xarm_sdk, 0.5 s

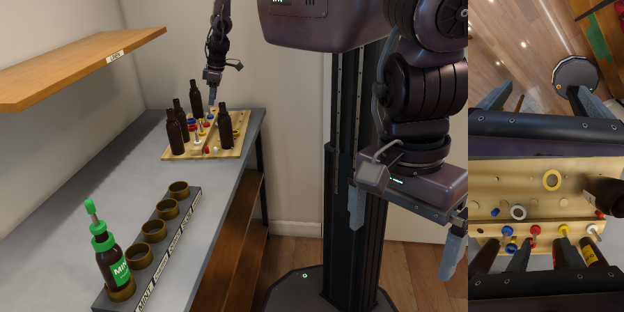R -9 -584 163, 18 -16 -97, 67 74 0, 51. L 335 365 297, 0 0 -100, 0 -100 0, 110. Base. Camera 678 530 637, -49 -72 -49, -79 61 -11
right.set_servo_cartesian([-9.0, -584.1, 163.2, 179.9, 14.3, 138.0])
right.set_gripper_position(395)
left.set_servo_cartesian([334.9, 365.4, 296.9, 179.9, 0.1, 0.0])
left.set_gripper_position(850)
base.move(0.0, 0.0, 0.0)

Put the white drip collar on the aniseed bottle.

right.set_servo_cartesian([-34.3, -609.3, 134.2, 179.9, 15.8, 145.9])
left.set_servo_cartesian([335.1, 365.7, 296.7, 180.0, 0.1, 0.0])
base.move(-0.1, 0.0, 0.0)
